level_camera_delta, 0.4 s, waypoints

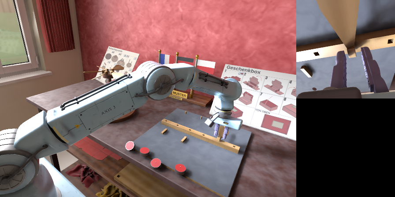R 305 440 640, -1 100 -2, 81 0 -58, 23. Base. Camera 500, 1 41 91, 100 -3 0

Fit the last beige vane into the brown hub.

R503512498500499500500 B500500500
